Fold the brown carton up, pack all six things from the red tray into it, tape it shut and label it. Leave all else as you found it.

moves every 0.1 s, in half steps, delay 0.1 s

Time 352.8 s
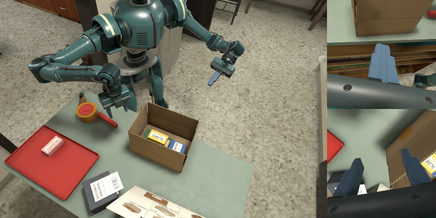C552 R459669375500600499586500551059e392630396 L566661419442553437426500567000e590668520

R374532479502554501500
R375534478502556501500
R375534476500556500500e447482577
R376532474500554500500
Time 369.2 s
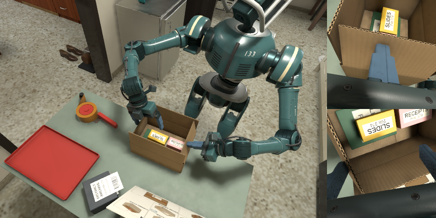C552 R497676365528595488588470463110e474639445 L537680348422553534539500592000e647676355

R534520486 L468520516
R531524486 L475526513
R530528487 L480530510500500500500
R527530488 L488534509
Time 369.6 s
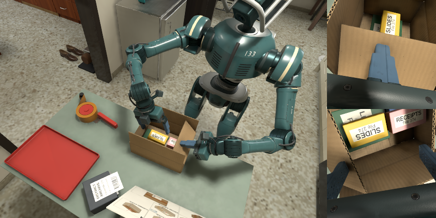C552 R504680362527595488588470463110e476641442 L531684351422552533539500592000e642677356

R523532490502500501500 L496536505
R520542490506500515500 L502536501
R520550490512500527500 L504536498
R516552492514500531500 L507534498
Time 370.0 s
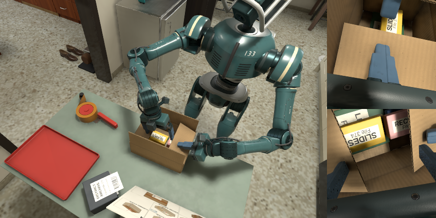C552 R509688360519598492590479462110e479643438 L529690352421552533539500592000e641679358

R512546494514500528500 L508528496
R506534495508500519500 L507520498
R504524498503500510500
L503510500
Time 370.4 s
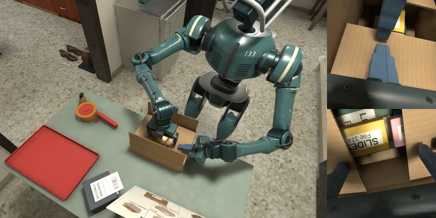C552 R511696359500600500592500461110e484643430 L530693351421552533539500592000e642681359

R500506500
hold
hold
L540486490502500504540
L577464488504500511540e572506508
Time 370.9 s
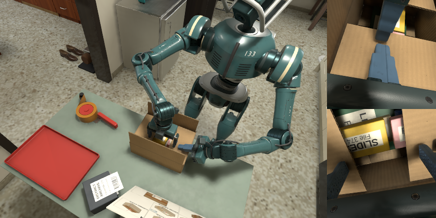C552 R511697359500600500592500461110e484644430 L531693351421552533539500592000e642681359

L590456511505500514540
L586462543505500514536
L580470564505500514500
L567474574506502515500
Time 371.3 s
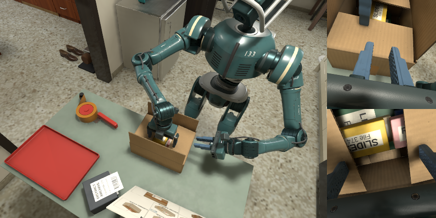C552 R511697359500600500592500461110e484644430 L550685356416542534538501592030e661682363

L528482582506502515500
L482492582505500516500
L439496569505500516500
L420496549505502514460
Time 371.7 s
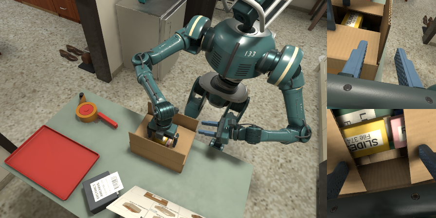C552 R511697359500600500592500461110e484644430 L552682373412531536538502592044e672686371

L446496524504502508460
L482498507502500501460
L500500497500500500466
L501500498
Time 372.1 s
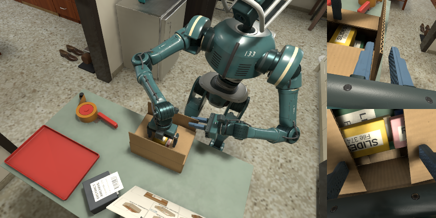C552 R511697359500600500592500461110e484644430 L543681378411526537539502592020e662690373

hold
hold
L502502501
L500502500504500498500
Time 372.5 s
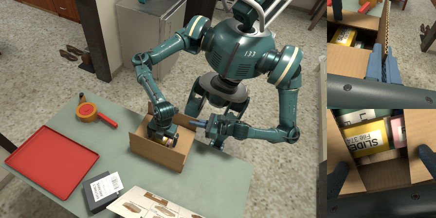C552 R511697359500600500592500461110e484644430 L543681378411526537539502592003e662690373

L496504489523500490500
L490506477546500480500
L489512471559500475500
L487516470563500473500
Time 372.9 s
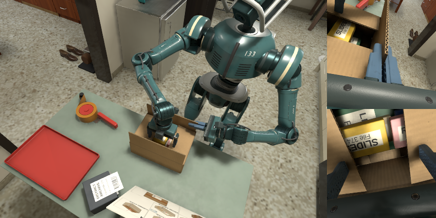C552 R511697359500600500592500461110e484644430 L541681375413525543538478590003e659690371

L487522470565500471500
R498498499 L489526471565500471500e467504500
R498460499496500502500e492474504 L489530474565498471500
R497416498489500504500 L491534478565498471500
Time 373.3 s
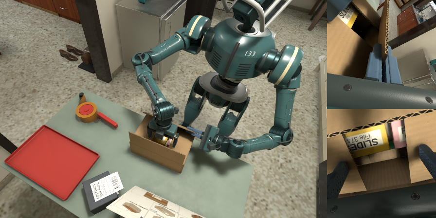C552 R511696359500600499592500461110e484644430 L539684368418519554529432568003e652690369

R497396498488500506500 L493538482565498471500
R496398492488500506500 L495538486561498473500
R485420463489500504500 L498528493536498482500
R474444432489500504500
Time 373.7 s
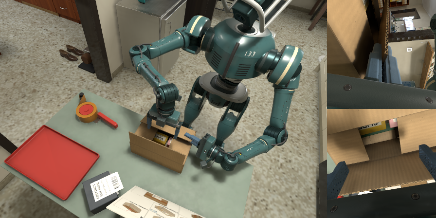C552 R510674357496599490592500461110e482634431 L537690364420508560514406530003e646690370

R466470413488500506500
R462494408485500506500
R471536433486500505500e522508474
R484566465488500506500e502526501
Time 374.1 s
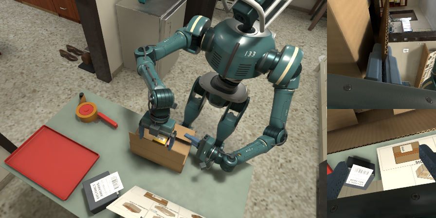C552 R503670339492598481592500461110e489629422 L537690364421508560513405529003e645691370

R501548506492500504500
R515514537
R519500545
R517502541
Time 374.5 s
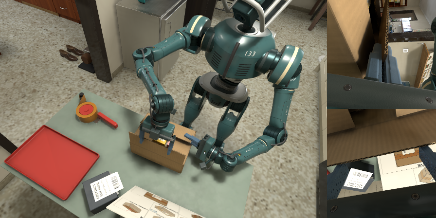C552 R504677342490597476592500461110e487634425 L537690364421507560513405529003e645690370

R517506541
R518512546
R519522547
R520534546 L500506500496498499500
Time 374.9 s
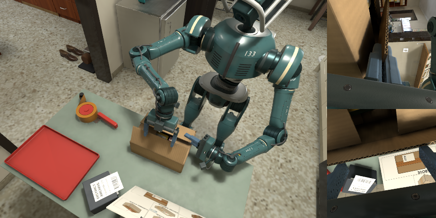C552 R507678351490596475592500461110e482635431 L537690365421507560513405528003e646690370

R518546542 L502496504478498509500
R515552537e488520526 L504486508459498517500
R511554529e492516517 L506484512450500520500
R508550519 L507484513450500520500
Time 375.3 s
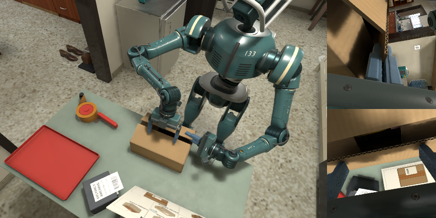C552 R511687359490596475592500462110e479639437 L538687366420513558520414547003e647690369

R504542511 L506486515453500519500
R502532504 L506490515459500517500
L504496508476500509500
R500510500
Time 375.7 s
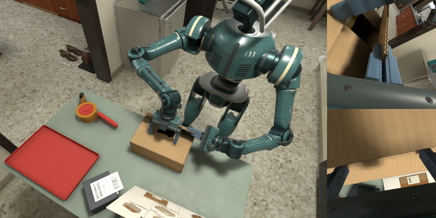C552 R512694361490597476592500462110e478643439 L539684369417520553530437572003e652690369

hold
hold
L500506500498500499527
L506506499498500499537
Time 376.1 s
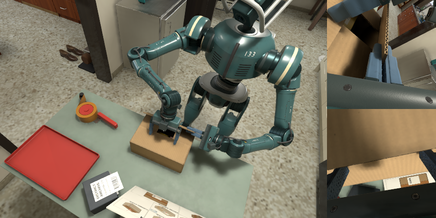C552 R512694361490597476592500462110e478643439 L539684369417520552531438572003e652690369

L533502487
R500496500500500500460 L562498475499500502540
R500454500500500500460 L572498472492500504540
R493412502500500497460 L565492474485500506540
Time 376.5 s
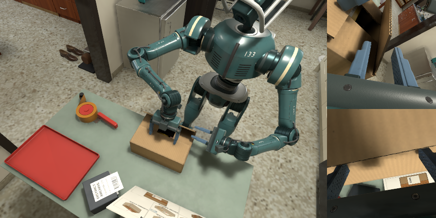C552 R512693361489597476592501462104e478643439 L548684366417521552531439573038e658689369

R469408514501500498460 L535474471471502508540
R439426527500498500465 L500456464459504511540
R412456536503484500500 L479446461455504513540
R398482541506468502500e472484569 L473450467453502512540
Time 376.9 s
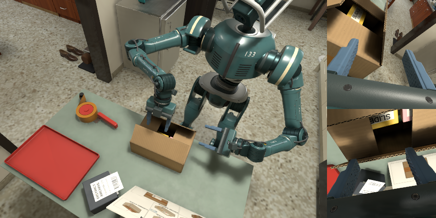C552 R502674365490597476593500464067e475635443 L554677359416527547536462585074e665685367

R394496543509456504500e477486566 L458464483453502512532
R396500544509450504500 L443480502457502513500
R394502547510448503500 L436494514470502510500e448506495
R394506550511446506500 L440506522484500505500e452510504
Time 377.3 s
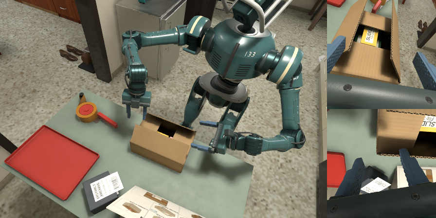C552 R479673375496598480600503497055e470633457 L544670356414533538539495592109e657681361

R398516551511446506500 L465526516
R401528553511448506500 L489542504
R407538555509448504500 L500552497500500500500
R411542558509446504500 L498548496500500500460
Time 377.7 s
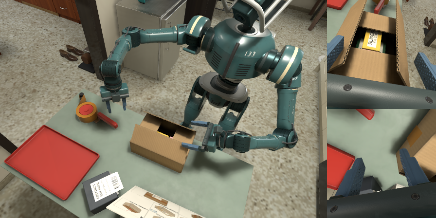C552 R456678387500599488593504537055e468633466 L537677359413534537539500592110e651684363

R408546558511446506500 L496544495501500498460
R409546556511448506500 L498538493501500498460
R408546558511448506500e500500500 L497536490
R413544554511450506500 L497540490
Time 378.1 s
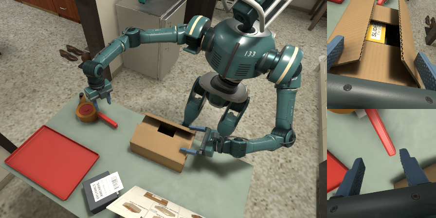C552 R436688400502600496570501571055e468635469 L536685358413534537539500592110e651686365

R446526531505468504500 L499544492
L498544493500500497460
L499544494500500497464
R500500497 L501546498
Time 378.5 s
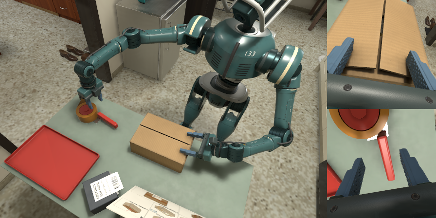C552 R427692406501600500555500583055e468635468 L536691356413532537539500592078e650688367

L502534501
L503530500498500493500
hold
hold
hold
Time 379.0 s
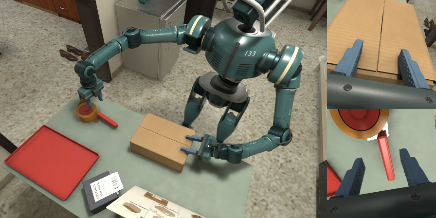C552 R427692406500600500556500583055e468635468 L535692356412530537539500592056e650689368

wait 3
R498502496
hold
R498502496
hold
hold
R509550494500500500485
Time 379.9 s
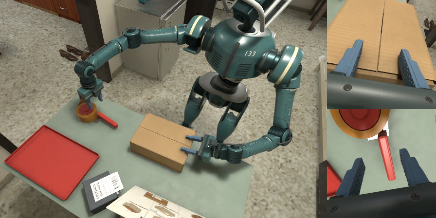C552 R427692406500600500556500583055e468635468 L535692356412530537539500592056e650689368

R519596489
R513608493
R502594497500502500500
R497574500 L503530500
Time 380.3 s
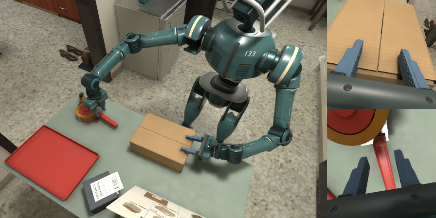C552 R430711405500600500556500583040e469642467 L535692356412530537539500592056e650689368

R498550499500500500460
R498526499
hold
hold
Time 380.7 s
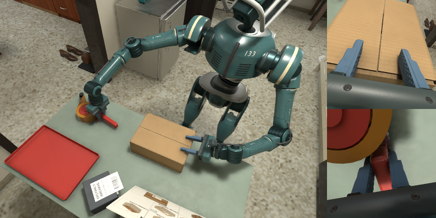C552 R430720405500600500556500583022e470646465 L535692356412530537539500592056e650689368

hold
hold
R500472497
R502438491496504499500
R512408464481514495500e492466527
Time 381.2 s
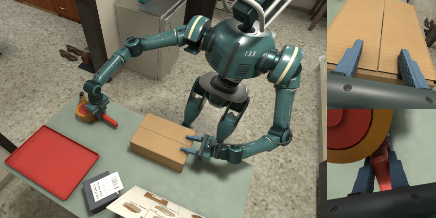C552 R430716405501600499556500583022e470646466 L535692356412530537539500592056e650689368

R526394437464524490500e491468528
R534396420454530488500e494476534
R538404418451534485500e498488536
R536410427449534484500e500492546
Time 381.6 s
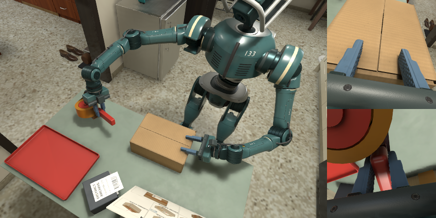C552 R436694391506595470572516567022e469640472 L535692356412530537539500592056e650689368

R532414439447534484500e500494550
R529416452447536484500e502494557
R529422462447536484500e505492562
R528430473447536484500
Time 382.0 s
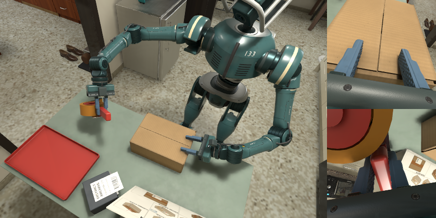C552 R444676378504575434589527536022e469638483 L535692356412530537539500592056e650689368

R528438483449536484500
R525454494457530487500
R522470501466524492500
R520478503469522491500
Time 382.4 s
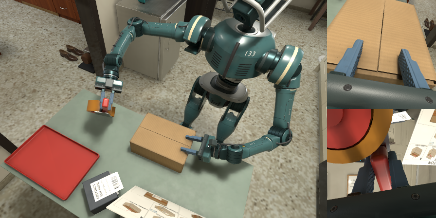C552 R450664376491546412597524502022e471636496 L535692356412530537539500592056e650689368

R518484503474518491500
R518494503480512493500
R515498504484510495500
R515500504484510495500e509522512
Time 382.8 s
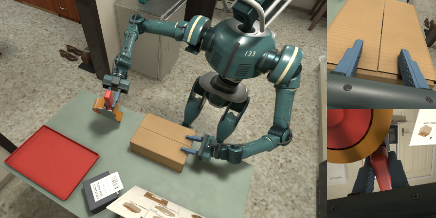C552 R454661377482530406598517487022e473635502 L535692356412530537539500592056e650689368

R515502504484510495500
R514502505484512495500
R514498505484514495500
R518502506478514493500
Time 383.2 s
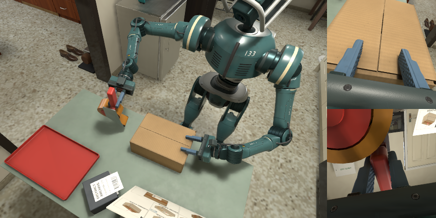C552 R458661378475519405597510477022e475641504 L535692356412530537539500592056e650689369

R523506510473516492500e523570510
R522508514473520492500e533584510
R523504510476516495500e535582504
R531506496487508497500e523558493
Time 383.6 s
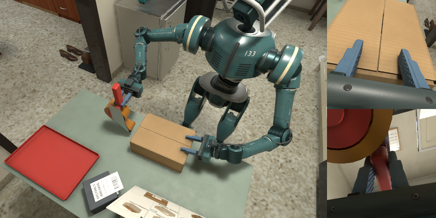C552 R463663381463503407593499463022e480655507 L535692356412530537539500592056e650689368

R538508484e509534482
R535506481e503522480
R525502487e503516487
R513500493e502508494
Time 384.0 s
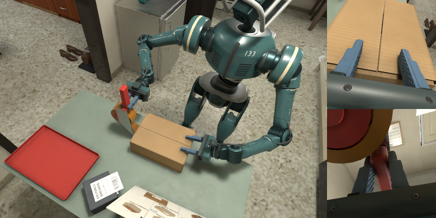C552 R470664379461500408592498461022e483665504 L535692356412530537539500592056e650689368

Re501504496
hold
R504502495
R504500495
R502496497
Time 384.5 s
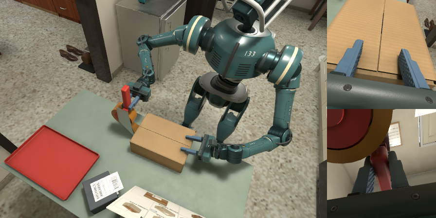C552 R471664379461500408592500461022e483665503 L535692356412530537539500592056e650689368

R502488497
R502474497
R506462495
R513456493498498499500
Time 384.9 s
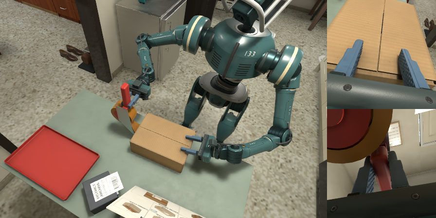C552 R471659379461500408592499461022e481663503 L535692356412531537539500592056e650689368

R514454491500498503500
R512454491502498507500
R513454493504500511500
R524452488508500516500
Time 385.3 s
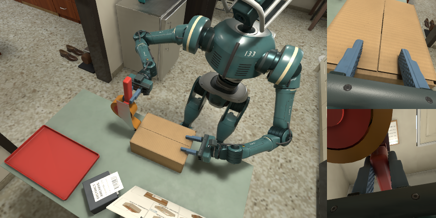C552 R473650378462500408592505462022e478657501 L535692356412530537539500592056e650689368

R537460481509500522500
R549484475507500520500
R552508475505500516500
R536526480506500512500e506530469
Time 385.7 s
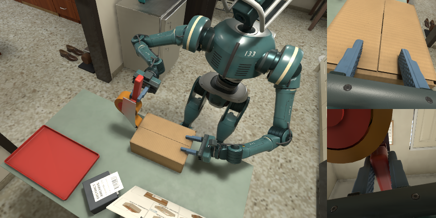C552 R483644374461500408590520462022e476659493 L535692356412530537539500592056e650689368

R528532483504498508500
R533520483502498507500
R546508480502500504500 L503522500496500492510
R551508473 L503502502
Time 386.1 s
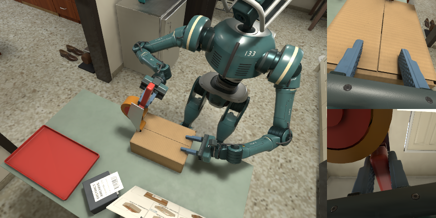C552 R491648371461499408589528463022e478666487 L535692356412531537539500592056e650689368

R552508472503500500500 L499488489496500492540
R556508473503500500500 L483482459498500496540
R561508473502500501500 L471486433500500503535
R563510473503498502500e530530437 L463496416504500511500
